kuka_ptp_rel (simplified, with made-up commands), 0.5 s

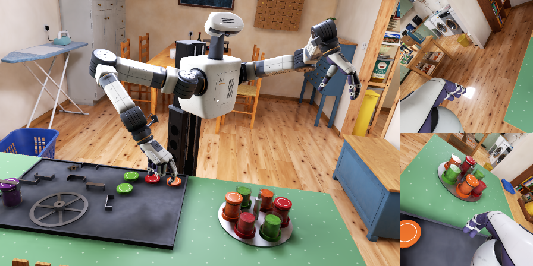R joints 68 129 -89 119 121 -37 -43, 274 -536 102, 1 0 -100, 96 27 0, 67, tips 15 6 124, 24 88 126, 6 88 125, -10 41 66, -21 39 60. L joints 110 6 -71 65 68 -98 54, 629 -19 415, 0 0 -100, -100 0 0, 96, tips 15 12 123, 21 -106 124, 4 -106 125, -13 -107 122, -28 -104 102. Torso joints 615. Base. Camera 920 -1146 684, -57 71 -42, 75 65 9

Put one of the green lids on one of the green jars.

R: PTP_REL {A1 11.48, A2 5.50, A3 -8.73, A4 -14.59, A5 9.23, A6 -22.32, A7 -33.72}
R: GRIP(67.9)
